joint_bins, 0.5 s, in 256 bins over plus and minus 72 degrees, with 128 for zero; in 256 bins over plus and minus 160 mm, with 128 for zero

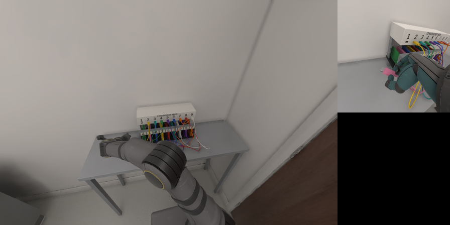R joints -47 31 0 91 -61 49 145, 521 317 997, 42 34 -84, 66 -75 3, 5, tips 16 26 91, 15 50 92, 6 37 53. Torso joints 555. Base. Camera 25 141 1543, 79 -17 -59, -21 -98 0

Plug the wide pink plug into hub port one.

130 133 122 111 144 159 140 0 127 124 130 127 133 130 128 128 128 128 128 128 128
